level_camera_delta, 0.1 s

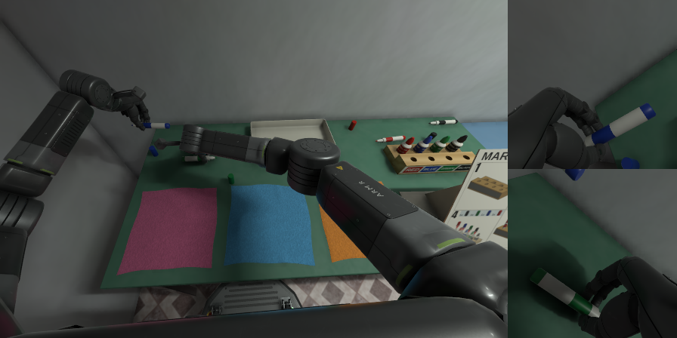R -178 564 469, -1 100 1, -9 -1 100, 14, tips 14 29 125, 24 58 125, 6 58 125, -10 43 56, -22 42 51. L -377 453 522, 0 100 0, 6 0 -100, 13, tips 14 -32 125, 24 -60 126, 6 -61 125, -10 -43 56, -22 -42 51. Base. Head -4 52. Camera 586, 0 81 59, 100 0 0

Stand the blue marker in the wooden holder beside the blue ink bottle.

R500492500500500500486t501517495i499493498m500492497r500500500l500500500 L500500500500500500487t503484495i498509497m500506498r500500500l500500500
